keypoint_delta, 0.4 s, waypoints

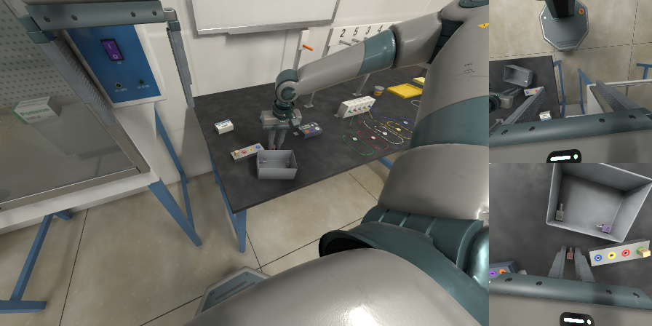R 123 464 494, 0 100 9, -100 0 -9, 22. L -169 157 270, 0 100 0, -90 0 -43, 128. Camera 479, 0 75 66, 100 0 0

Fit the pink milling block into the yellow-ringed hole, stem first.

R499500511501501483501501483 L500500500501500500501500500
